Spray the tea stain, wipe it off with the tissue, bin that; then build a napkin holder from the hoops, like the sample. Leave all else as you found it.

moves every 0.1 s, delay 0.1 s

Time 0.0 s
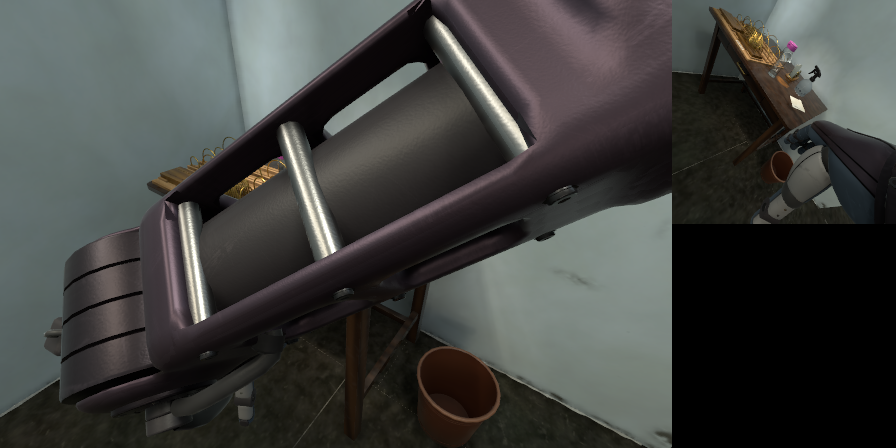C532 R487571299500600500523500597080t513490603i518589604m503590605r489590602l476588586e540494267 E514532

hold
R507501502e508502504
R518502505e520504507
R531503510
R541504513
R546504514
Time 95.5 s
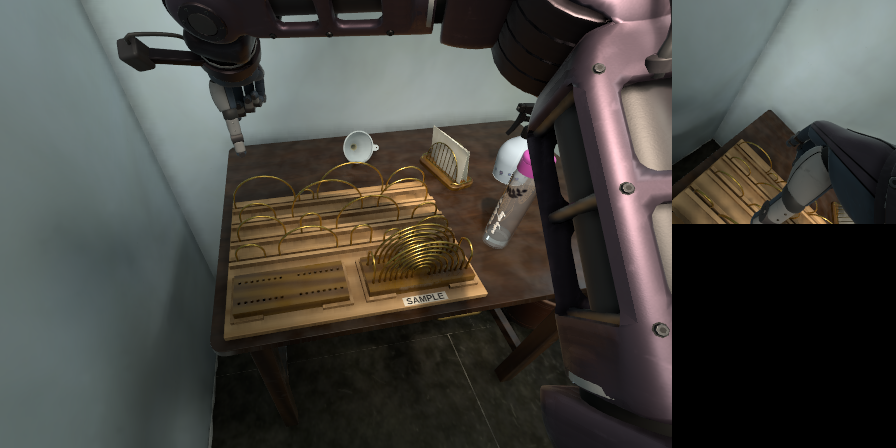C545 R469557351500600500473500596060t513489603i513588604m505537563r492534556l482532551e541511309 E488546

hold
hold
hold
hold
hold
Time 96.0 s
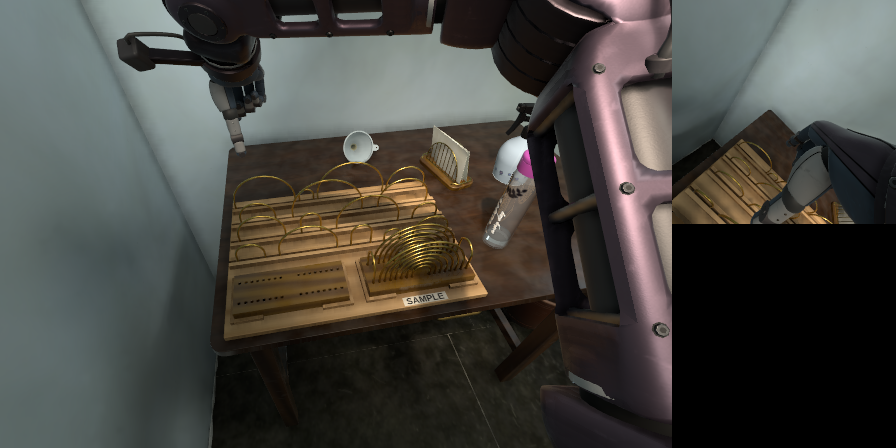C545 R469557351500600500473500596060t513489603i513588604m505537563r492534556l482532551e541511309 E488546

hold
hold
hold
hold
hold
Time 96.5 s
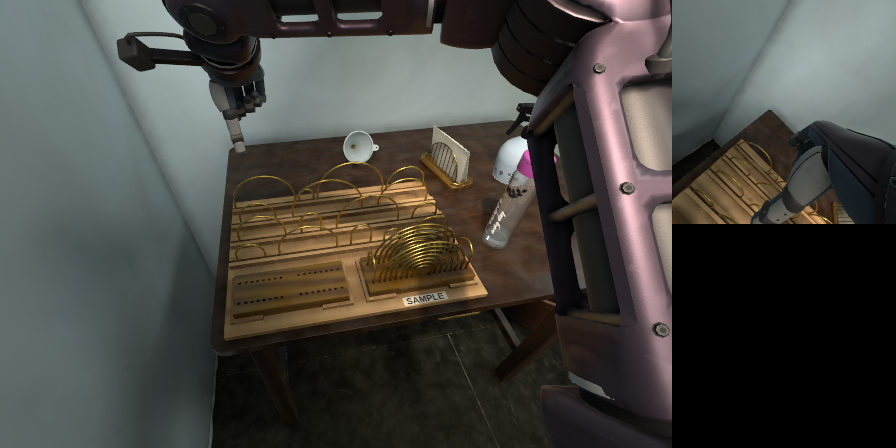C545 R469557351500600500473500596060t513489603i513588604m505537563r492534556l482532551e541511309 E488546

hold
hold
hold
hold
hold
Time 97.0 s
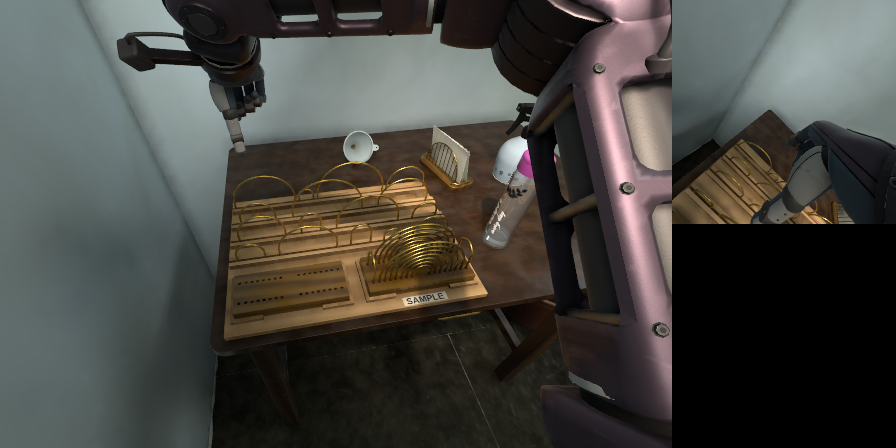C545 R469557351500600500473500596060t513489603i513588604m505537563r492534556l482532551e541511309 E488546

hold
hold
hold
hold
hold
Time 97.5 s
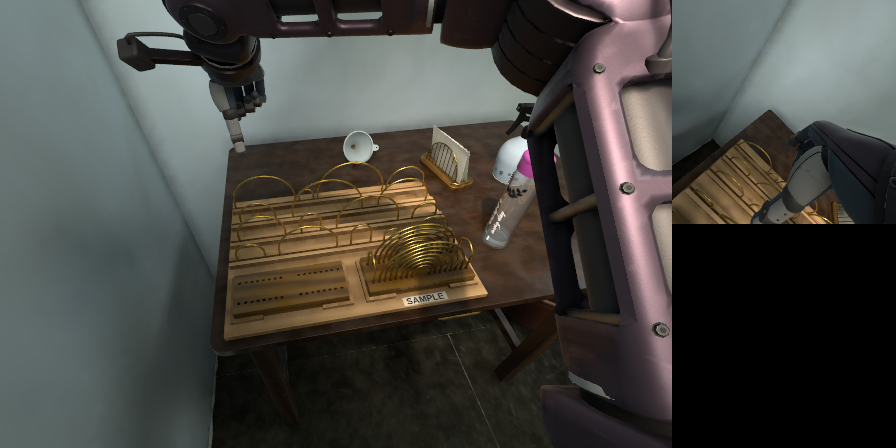C545 R469557351500600500473500596060t513489603i513588604m505537563r492534556l482532551e541511309 E488546

hold
hold
hold
hold
hold
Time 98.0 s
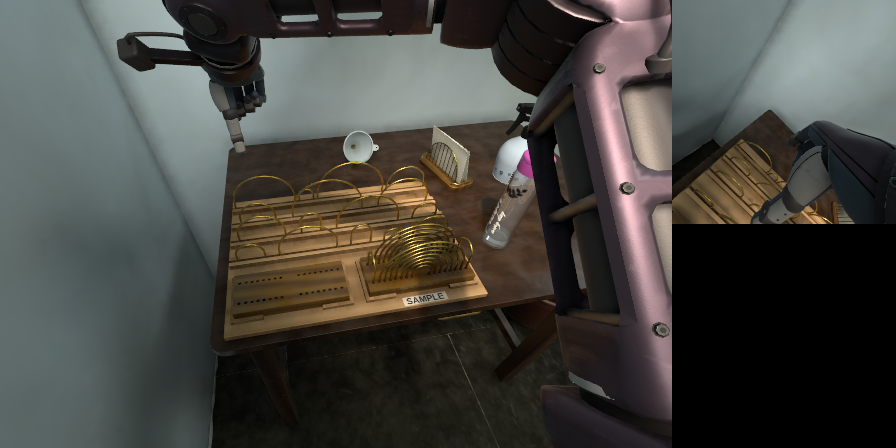C545 R469557351500600500473500596060t513489603i513588604m505537563r492534556l482532551e541511309 E488546

hold
hold
hold
hold
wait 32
R502490500501500501500t500507501i500493500e502493495
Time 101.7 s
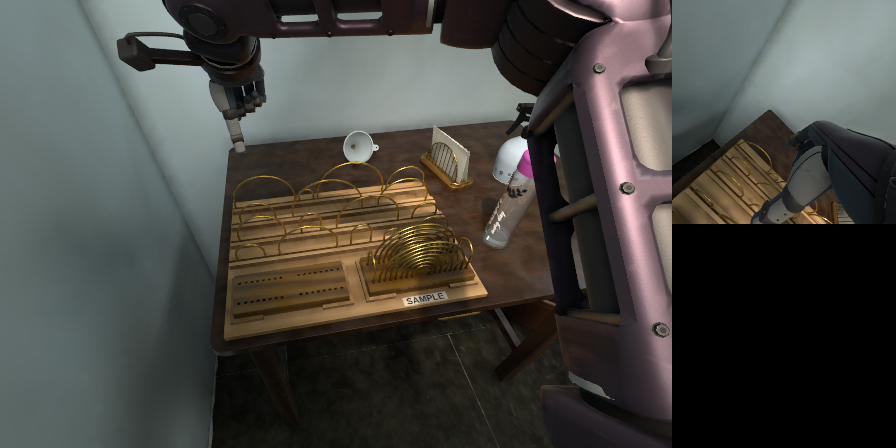C545 R469557351500600500473500596060t513489603i513588604m505537563r492534556l482532551e541511309 E488546

R508484503502501502500t500513497i500488494e508491494
R521497509505502504500t500516491i500488492e523498498
R532518515508503507500t500514487i500488487e537508503
R539531519509504508500t500511489i500490491
R538534518509504509500t501511494i501489495
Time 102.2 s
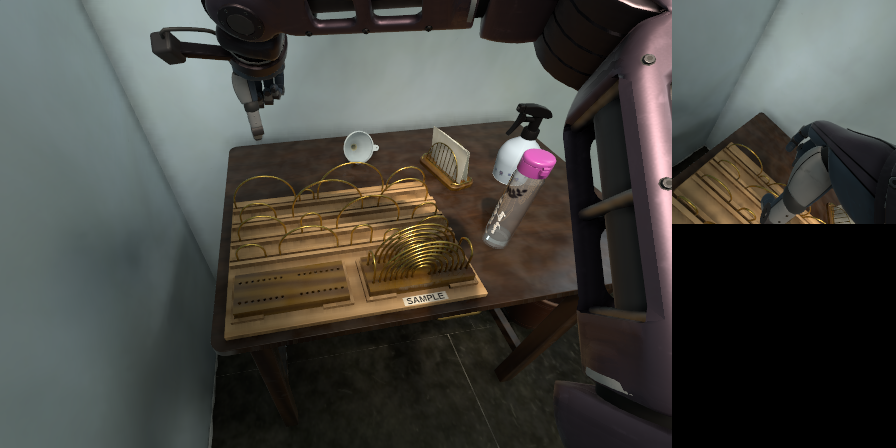C545 R476556355494600507476492597036t513506596i513573597m505537563r492534556l482532551e550511308 E488546

R530539514507503507500t501511498i501490499
R521546509505502505500t501512500i501488500
R510551504t501509500i502488500e509526510
R503553501i501494500e499527512
R499554499i501496500e495529513
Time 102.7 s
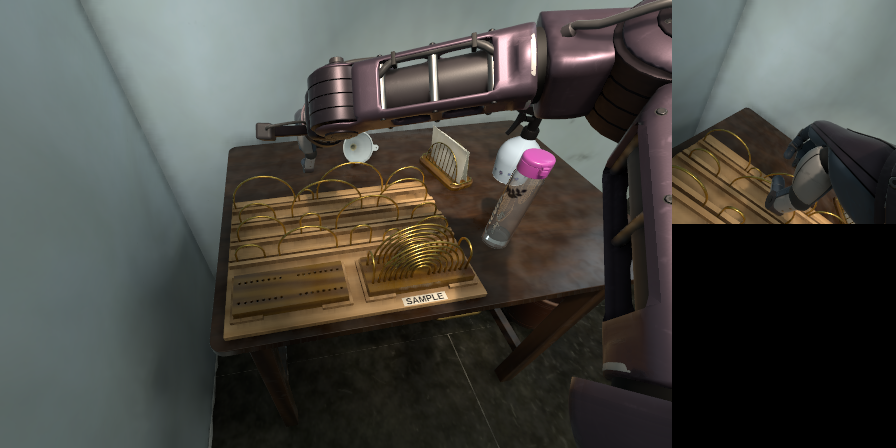C545 R490578362484597518482480596011t514522591i514556592m505537562r492534556l482532551e564523312 E488546

R499552499t500502500e495531512
R500544499t499497499i500495498m500500499r500500499l500501499e497526509
R500532499t500499500i500499500m501500500r500500499l500500499
R499519499t500500499i500498499
R499511499t501504499i501497499m500500499l500500499
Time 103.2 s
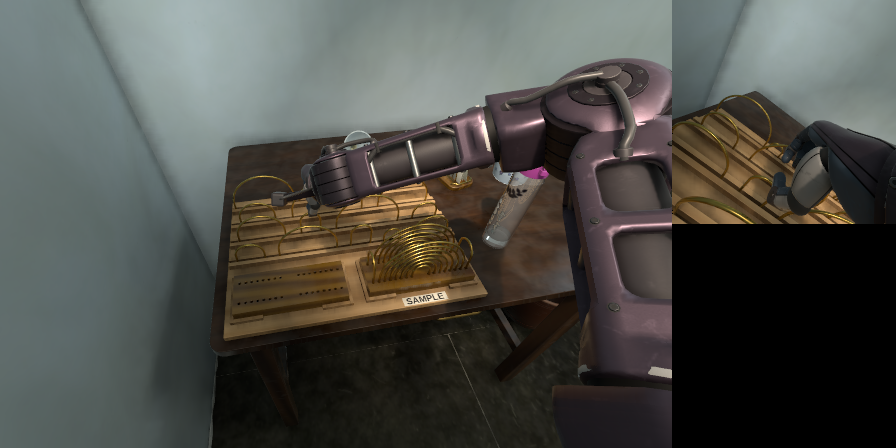C545 R490602362484597518482480596007t514523590i515550591m505536562r492534555l482533550e562537317 E488546

R499505499t500501500i500500499m499500500r500500501l500500501
Rt500502499i500498499r500501500l500500499
Rt500502501i499503501m500500501r500500501l500500501
hold
hold
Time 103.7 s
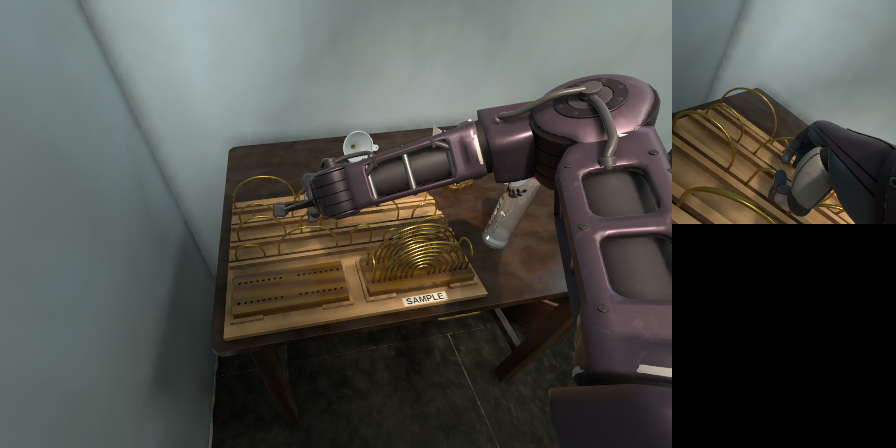C545 R490605362484597518482480596004t515527590i515550591m505536562r492534555l482533550e561539318 E488546

hold
R500504500501500500500
R501509500
R501509500501501500500
R500505499
hold
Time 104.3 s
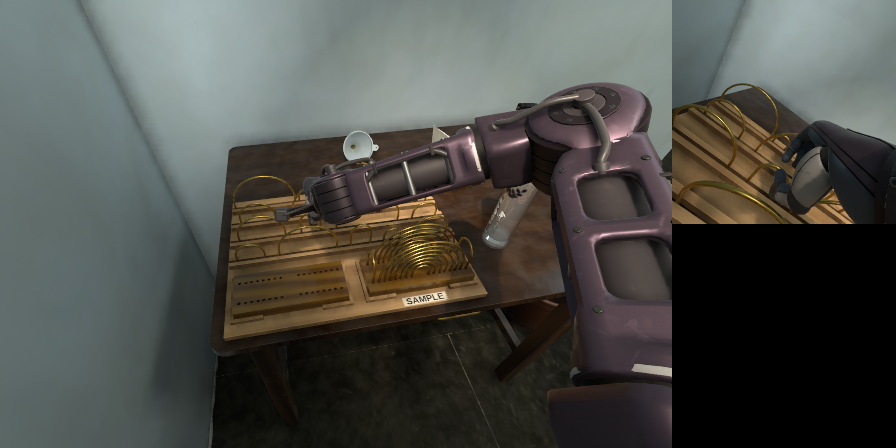C545 R490608363484597519483479596003t515528591i515551592m505536562r492534556l482533551e561542318 E488546

hold
Rt500505500i501495500
R499500499
hold
R499500499t500504500i500495500
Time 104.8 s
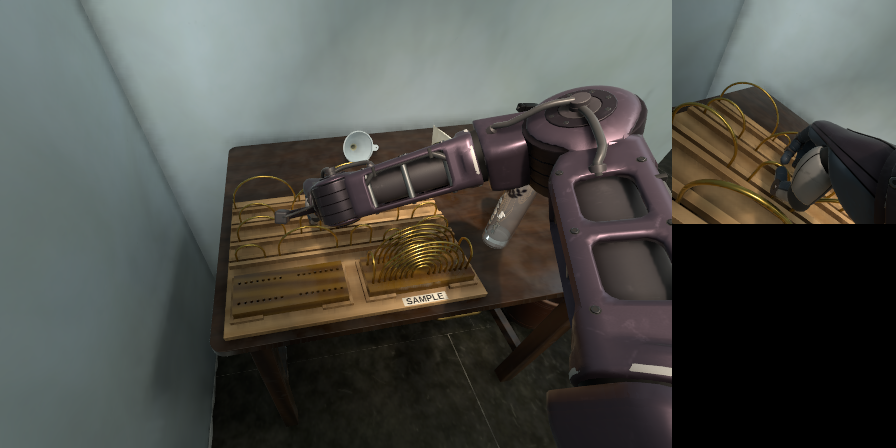C545 R490609363484597519483478596000t515532591i516547592m505536562r492534556l482533551e561542318 E488546

Ri500495500
Rt500500499i500498499
R500500499t501504496i501495496m500500498r500500498l501500498
Rt501509493i502491493m500500497
Rt502511493r500500497
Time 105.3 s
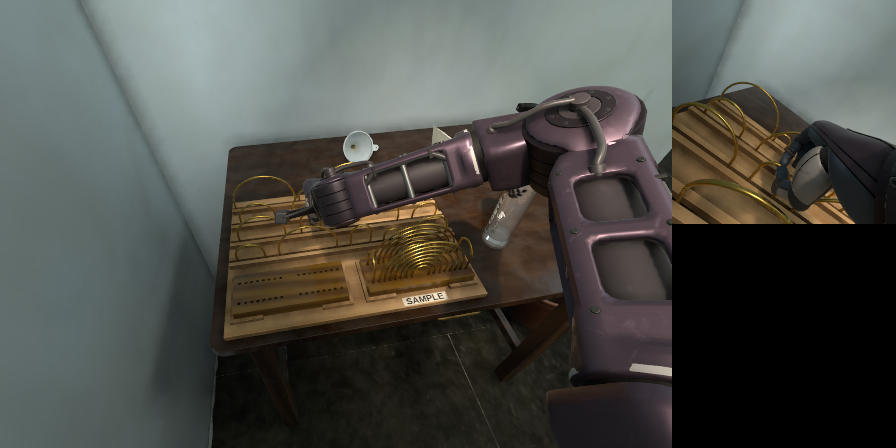C545 R490609363484597519483478596000t515533590i516545591m505536561r492534555l482533550e561542318 E488546

Ri502491494m500500497l501500498
Rm500500497r500500498
Rr500500498l501500498
Ri502491495m500500497r500500498l500500498
hold
Rt502510495m500500497r500500498l500500498
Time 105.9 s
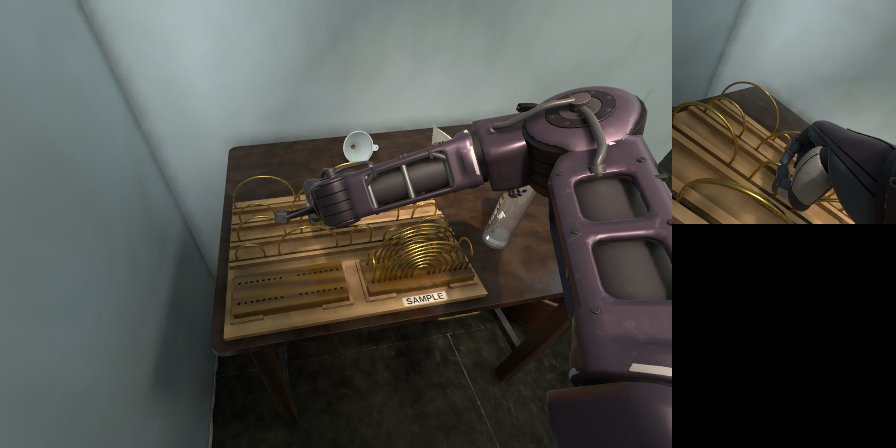C545 R490609363484597519483479596000t515533589i516544591m505537556r492533551l483533546e561542318 E488546

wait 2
R499499499m500501499r500501498l500501499
R499496499499499500500
R499484499
R499470499e502478495
R499456498t502510494m500500499r500501499l500501499e502470492
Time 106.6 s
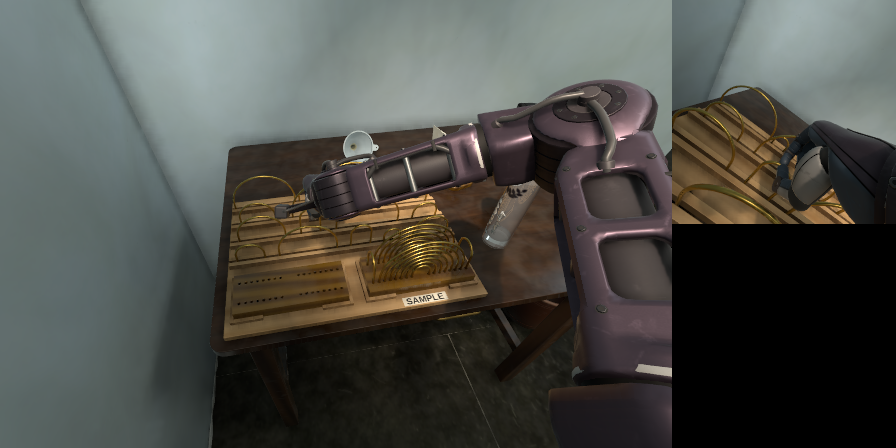C545 R490605363484597518482479596000t515534590i516544591m505537553r492534548l482534544e562541317 E488546

R500449497t502511494i502490494e505467489
R502457493500495499500
R504471489500490499500
R504485488500485500500i502489493r499501499
R504493489500482500500
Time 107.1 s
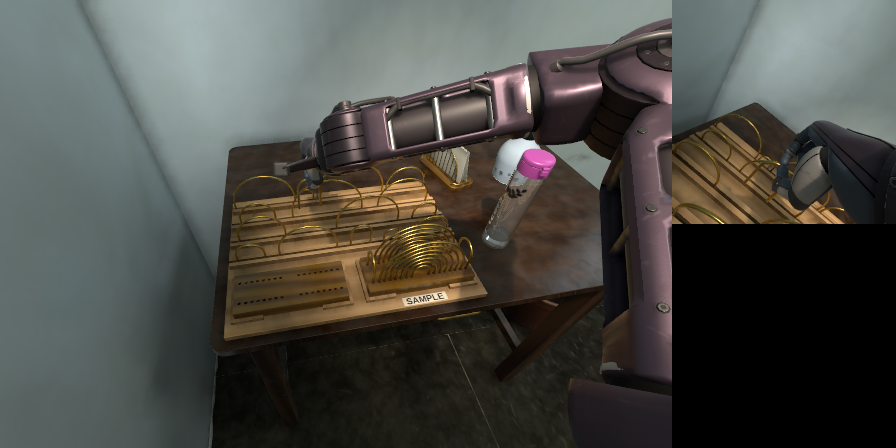C545 R491585360483597517473479594000t515534590i516545591m505537552r492535547l482535543e566527313 E488546

R504498490500480500500
R504500489500480500500e517498491
R505501487500481500500
R505501486500481500500e515501492
R506502486499481500500e516506493
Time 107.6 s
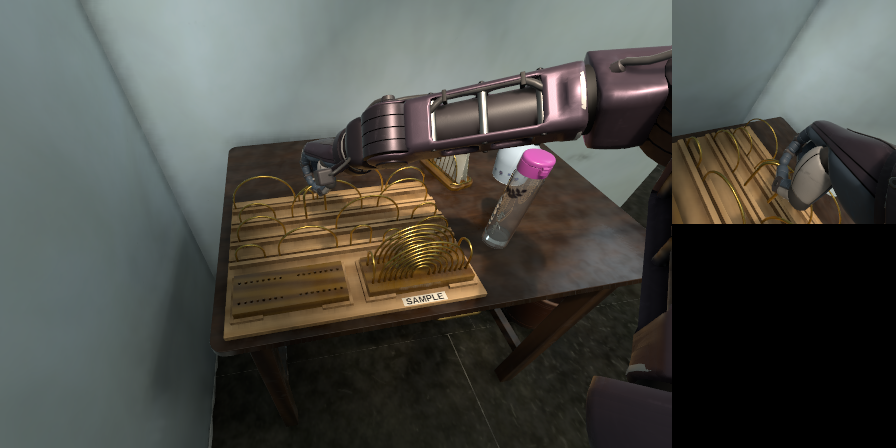C545 R494585354478597510443479580000t515534590i516545592m505537552r491536547l482535543e576527308 E488546

R506502486499480500500e515508494
R505502487500480500500e514510495
R504502487501480500500
R505502487500480500500
R505502486500480500500
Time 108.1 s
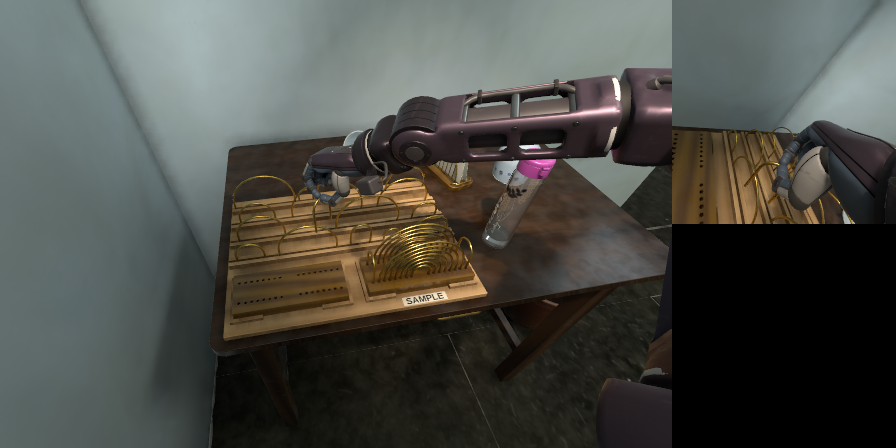C545 R497586347476597502419479556000t515534590i516545592m505537552r491536547l482535543e583530305 E488546

R505502486500480500500
R504503485500480499500
R504503486500480500500
R504502486500480500500
R505502486500480500500
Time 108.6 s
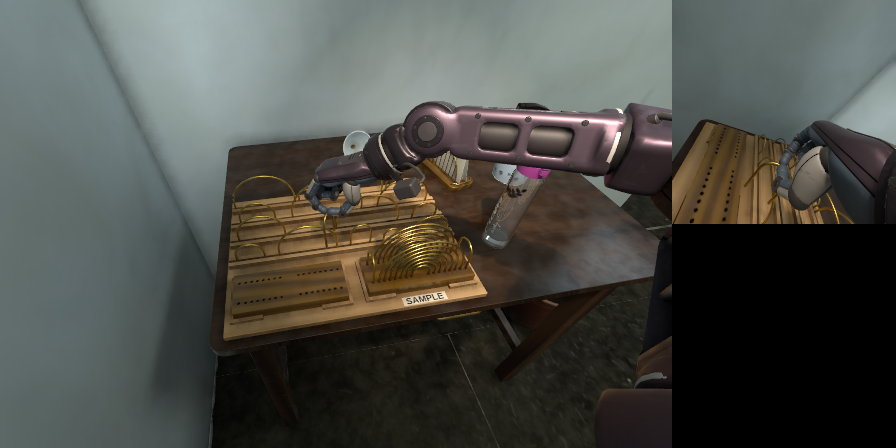C545 R499587340477597493405479525000t515534590i516545592m505537552r491536547l482535543e588541305 E488546

R505502486500480500500e498509503
R504503487500480500500
R503505488500481500500
R503513489500483500500
R503521490500487500500
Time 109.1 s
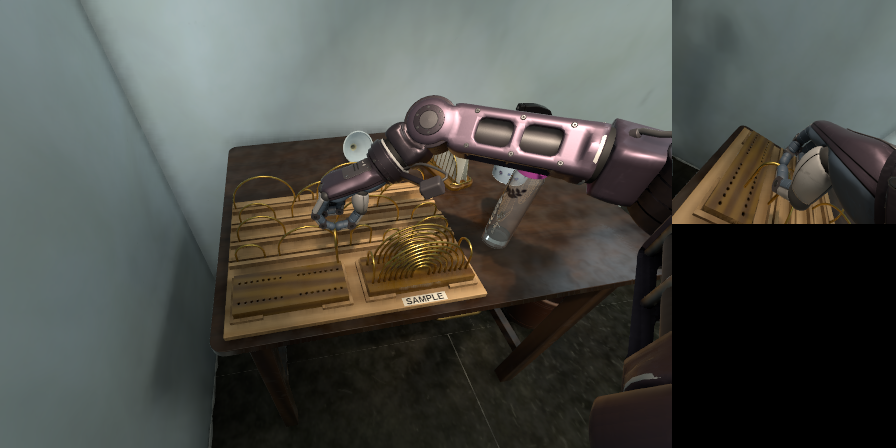C545 R502589334480597486403479491000t515534590i516545592m505537552r491536547l482535543e587547307 E488546

R502525493500493500500
R501525497
R500518499
R499510499
R499504499
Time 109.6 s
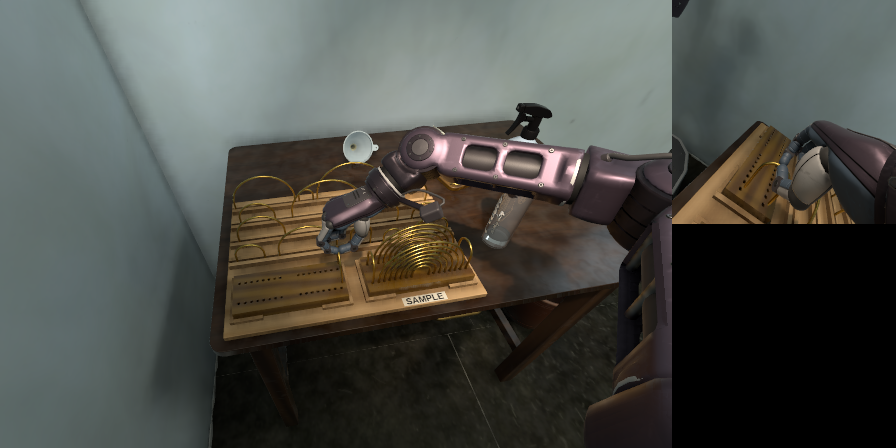C545 R503600332482597484404479483000t515534590i516545592m505537552r491536547l482535543e586554307 E488546

hold
R499500499
R499500499
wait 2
R501501500498498504500
R502502500496496507500e500508500
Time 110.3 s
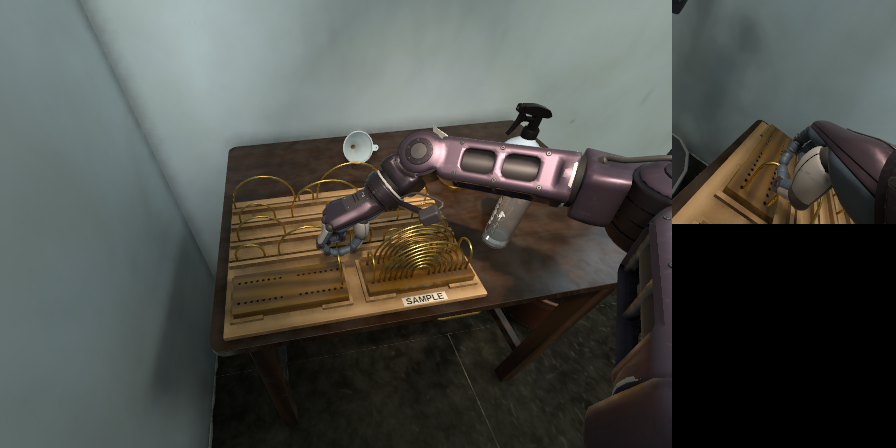C545 R503601332482597484404479483000t515534590i516545592m505537552r491536547l482535543e586554308 E488546

R502503500496497505500
R500502499
R499502498
R499503499
R499503499
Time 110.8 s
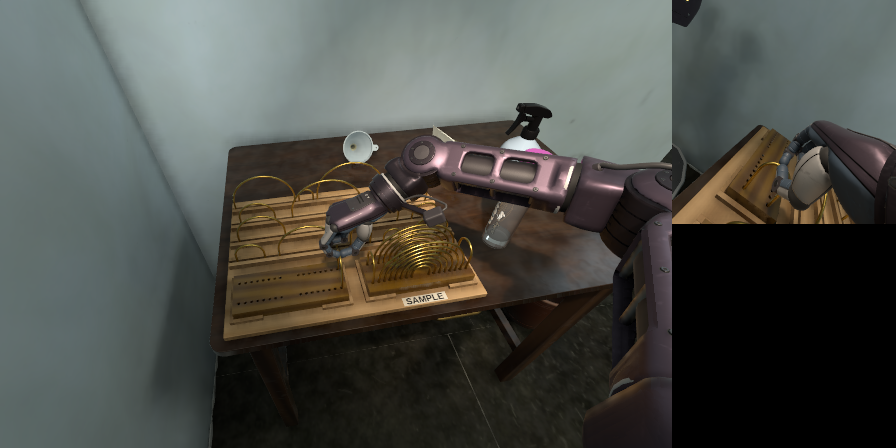C545 R504603332476595479406472480000t515534590i516545592m505537552r491536547l482535543e586557308 E488546

R500503499
R500504499
hold
hold
R499500500
R499497500
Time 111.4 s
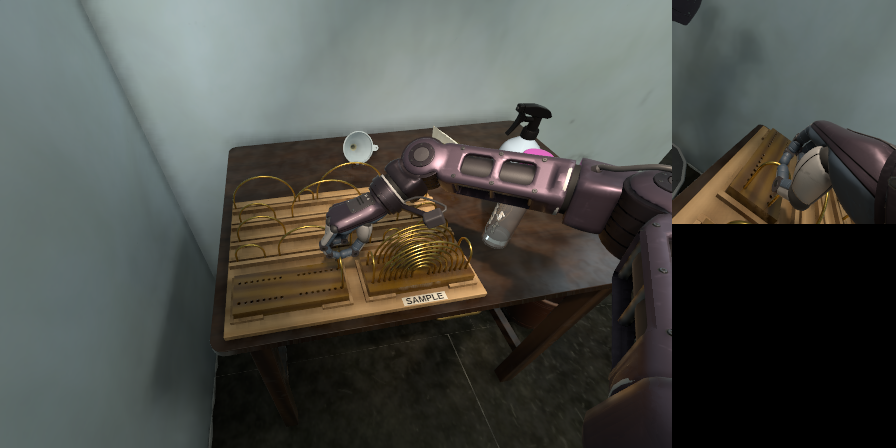C545 R504603332476595479406472480000t515534590i516545591m505537552r491536547l482535543e586557308 E488546

R499496499
hold
hold
hold
R501500500500500503500
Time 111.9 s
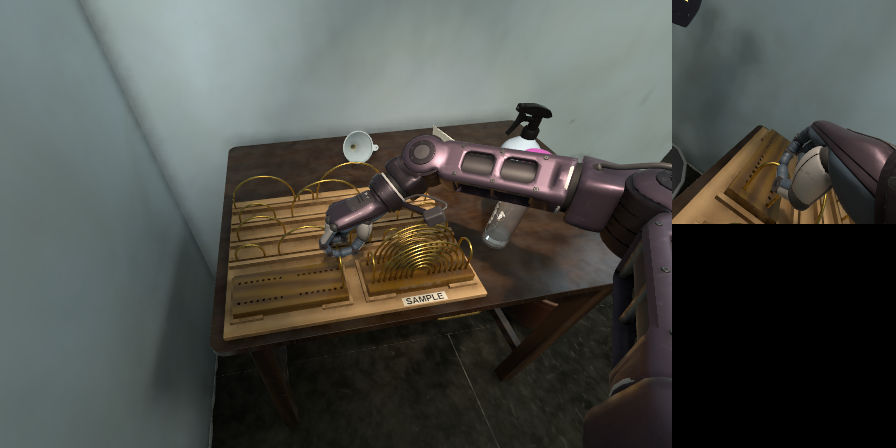C545 R503602331476595479406472480000t515534590i516545592m505537552r491536547l482535543e586557308 E488546

R501501500501500506500
R501502499
R500503499500500502500
R499503499
R499504499
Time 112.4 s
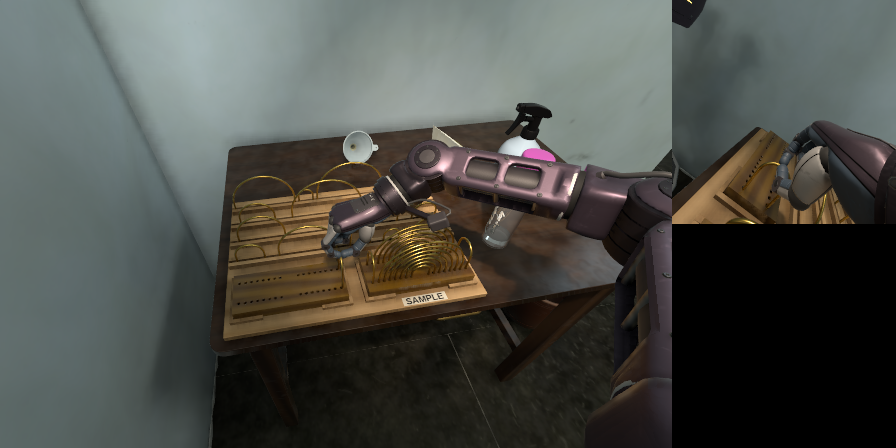C545 R504603332471593479408467480000t515534590i516545592m505537552r491536547l482535543e587559307 E488546

hold
hold
R500500499t503510495
R500497499
hold
hold
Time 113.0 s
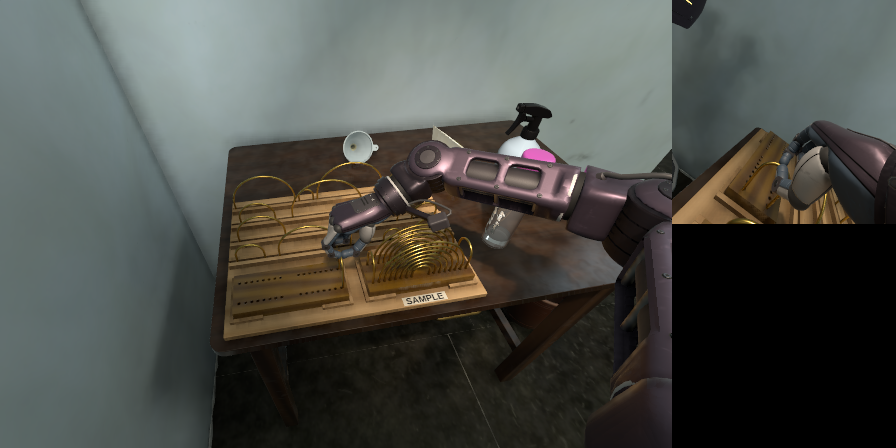C545 R504603331471593479408467480000t515533590i516545592m505537552r491536547l482535543e587559306 E488546

R499499499
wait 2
R498499500501499502500
R498498499502497504500
R499499499
R499501499
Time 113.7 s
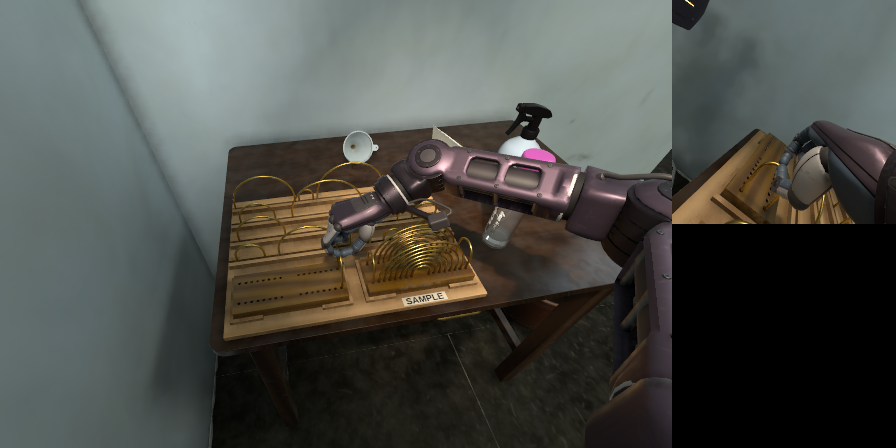C545 R503602332469593480409465478000t515533591i516544592m505537552r491536547l482535543e587560306 E488546

R499502500
R499503499
R500503499
R500503499
hold
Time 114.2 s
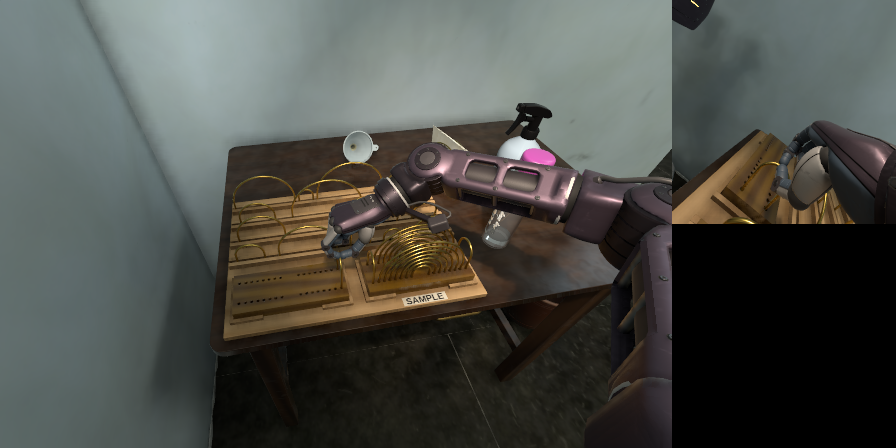C545 R503603331468593480410464477000t515533591i516544592m505537552r491536547l482535543e587561306 E488546

hold
hold
R499503499
R499506499
R499506499
R499504499t502508496i502491494
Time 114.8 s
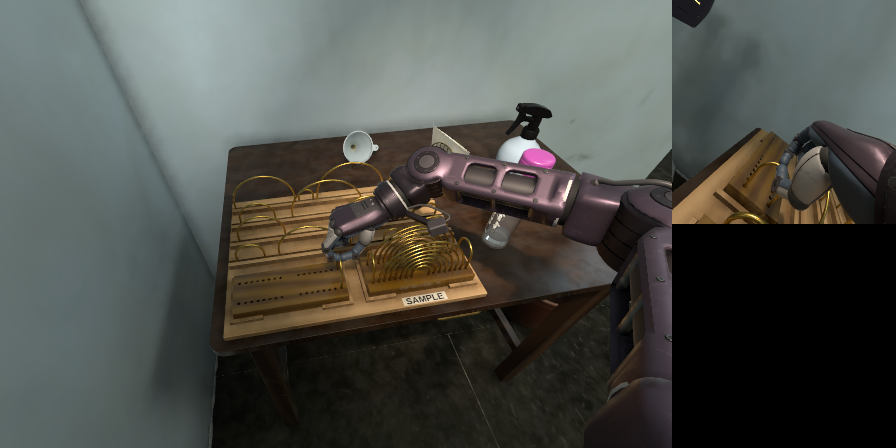C545 R503605332468593480410464477000t515533591i516544592m505537552r491536547l482535543e587562306 E488546

R499502499t500503499i500497498
Rt500499500i500501500
Rt500497500i500503500
Rt500494500i500505500
Rt500492500i499508500m500499504r500500503l500500501
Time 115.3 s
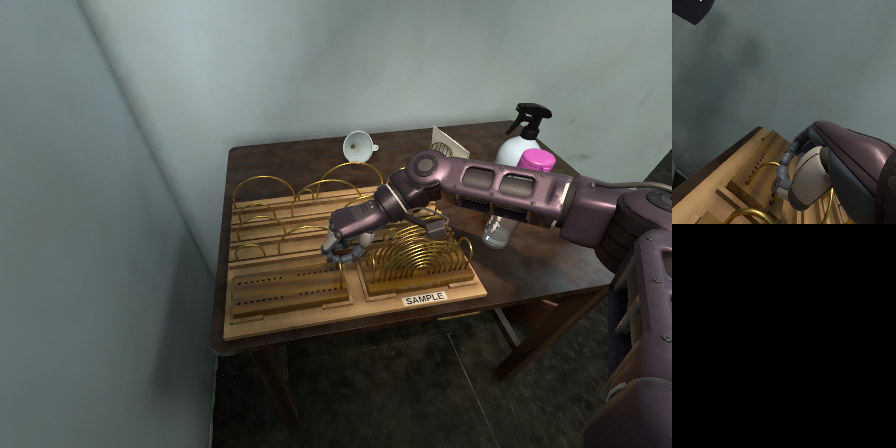C545 R503606332468593480410464477000t515532591i516546592m505537552r491536547l482535543e587562307 E488546

Rt500496500i499506500m500500506r500499503l500498505
Ri499503500m500501506r500498506l500499504
R500498499t500502500i500499500m500500505r500500504l500499502
R501489501500501500500m500500504l500500501
R501480503500503500500t500501500m500499503r500500502l501500501e503488499
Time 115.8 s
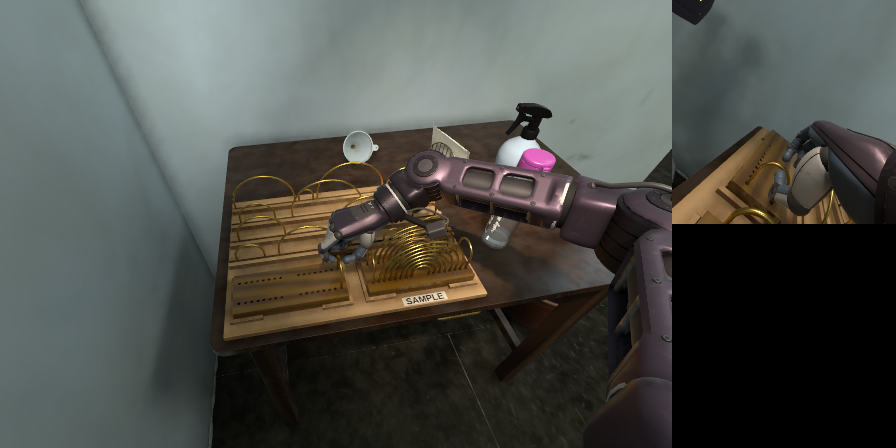C545 R503606331468593480410464477006t515527591i515553592m505537559r491534552l481533547e587562306 E488546

R502482504499509499500m500500502r500500502e507486496
R502491505499516498500l501500501
R504497506499520498500r500500501l500500501
R504498507499520498500l500500501
R504499508498520498500r500499501l500500501
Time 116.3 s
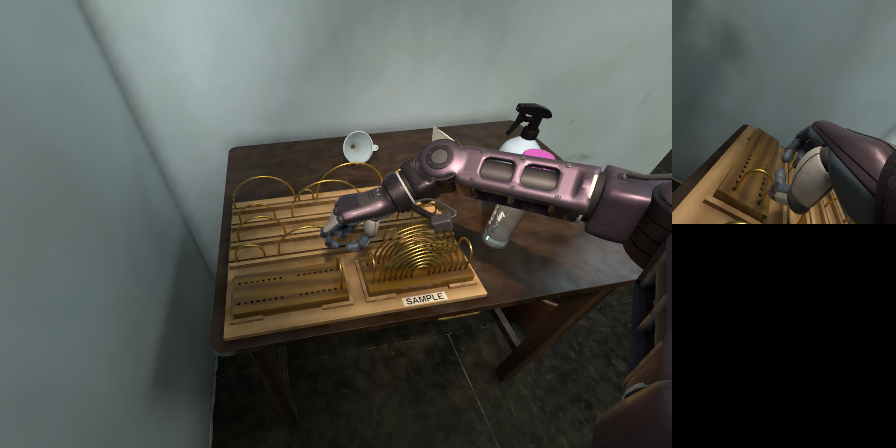C545 R505600334466593485406466496004t515528591i515551592m506537562r491535554l482533548e591557303 E488546

R504499509498520498500l500500501
R504499509499520498500
R504499508499520498500e505483494
R503499508499520497500
R504499508498520497500
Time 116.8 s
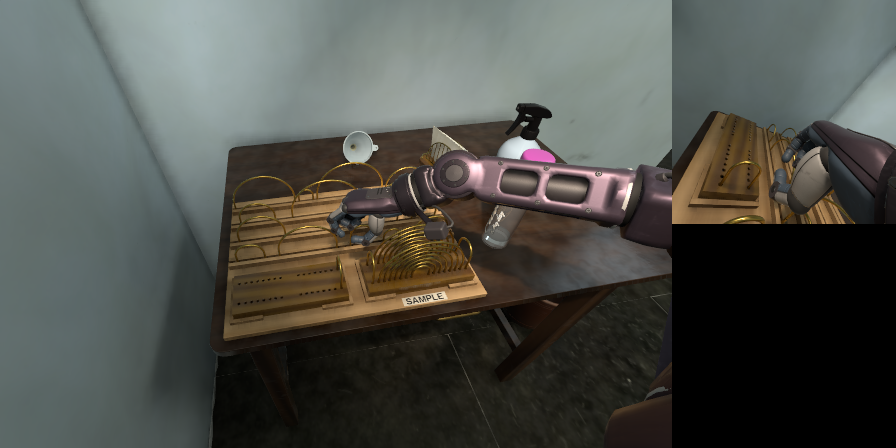C545 R507600339466594494410469530004t515528591i515551592m506537562r491534555l482533549e596552299 E488546

R504499508498520497500e497477499
R504499508498520498500e499484498
R503499508499520498500e501496498
R503499508499520498500
R503499510499521497500
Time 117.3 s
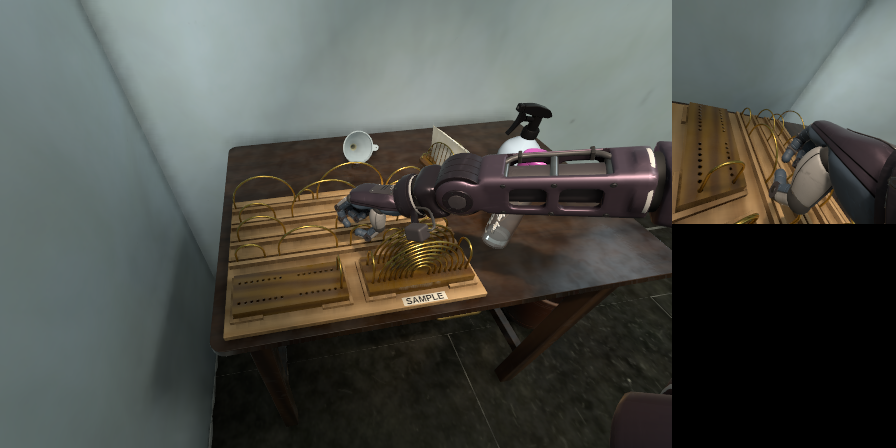C545 R510600344470595503424474560004t515528591i515551592m506537562r491534555l482533550e596543298 E488546

R504499510498521498500
R503499509499521498500
R504499509499521498500
R503499509499521498500
R503499509498520498500
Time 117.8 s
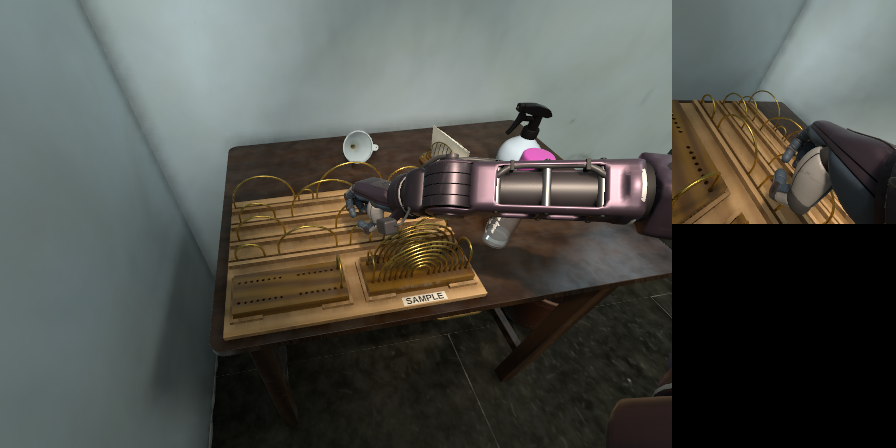C545 R512599349476597510450479584004t515528591i515551592m506537562r491534555l482533550e595547300 E488546

R503500508498520497500
R503501508499519497500e487498511
R502508506499514498500e489499509
R501515503500508499500
R500515501
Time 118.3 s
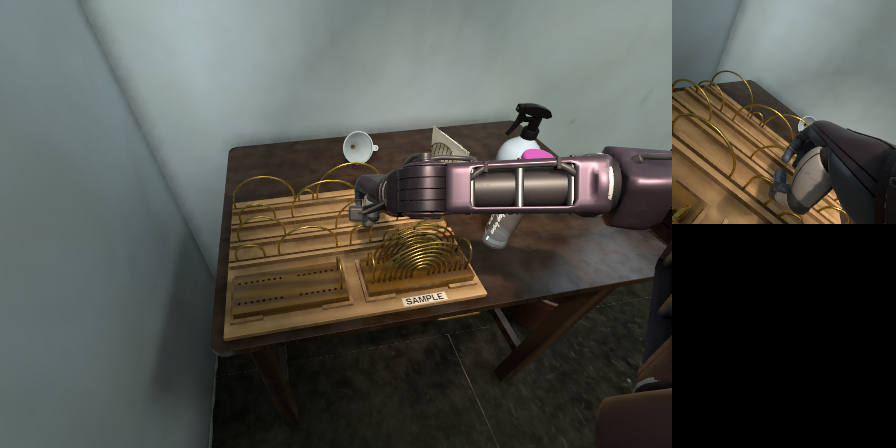C545 R514601354484598514479482596004t515528591i515551592m506537562r491534555l482533550e590547305 E488546

R500510500
R499505499
R499502499
hold
hold
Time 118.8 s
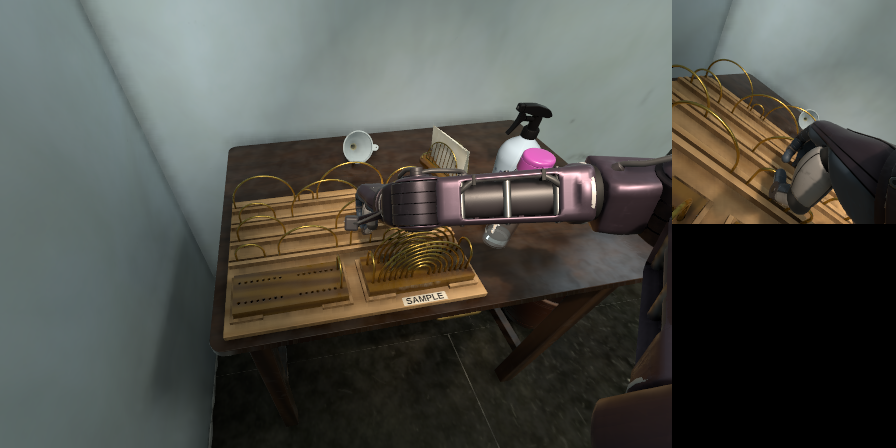C545 R514605354485598515482482597004t515528591i515551592m506537562r491534555l482533550e588550306 E488546

hold
R500504499499500500500
R501508499
R501508499
R500505499t500505500i501495500
hold
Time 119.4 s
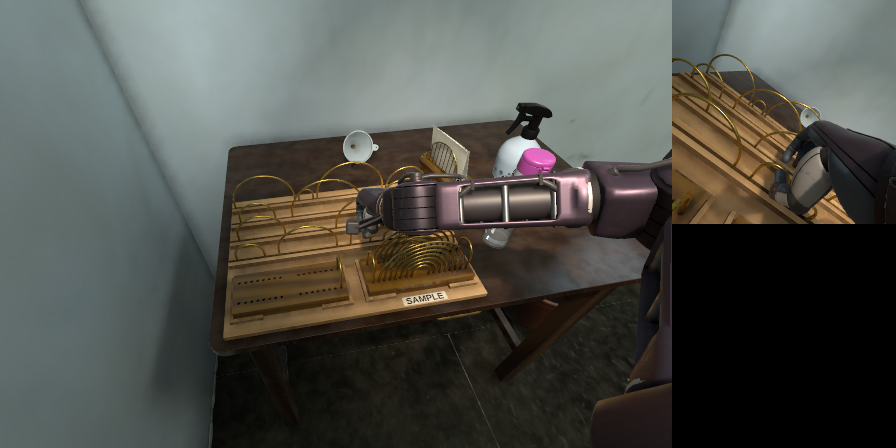C545 R515608354484598514482483597003t515528591i515551592m506537562r491534555l482533550e589551306 E488546

R499501499
Rt500503500i500495500
Rt500503500i500497500
Rt500502498i500497498
Rt501507495i501493495m500500498r500500497l501500498
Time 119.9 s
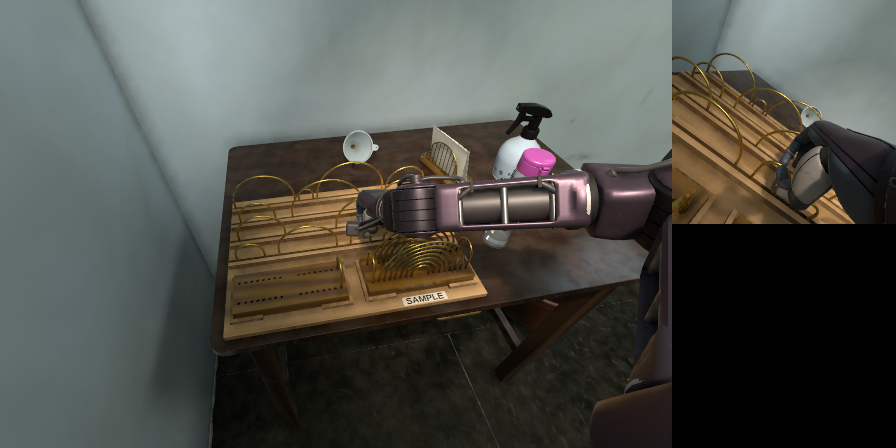C545 R515609354484598514482483597000t515533591i516546592m506537562r491534555l482533550e589551306 E488546

Rt501510492i502490492m500500497
Rt501509494i502491494
Rt502510495i502490495m500500497r500500498l501500498
Rr500500498
R500498500m500500497r500500498l500500498
